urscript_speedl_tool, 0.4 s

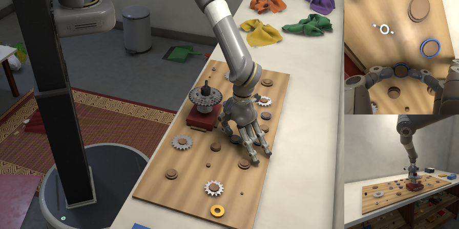R 219 902 955, 0 100 0, 63 0 -78, 33, tips 0 -30 157, 30 121 160, 0 26 159, -30 120 161. Base. Camera 924, 0 64 77, 100 1 0

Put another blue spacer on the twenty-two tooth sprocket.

speedl(in_tool([-0.002, 0.001, -0.007, 0.00, 0.00, 0.00]), a=5)
rq_move(226)
set_thumb([0.000, 0.003, 0.000])
set_index([0.000, -0.012, 0.009])
set_middle([0.000, 0.000, 0.000])
set_ring([0.000, -0.011, 0.010])
set_base([0.000, 0.000, 0.000])
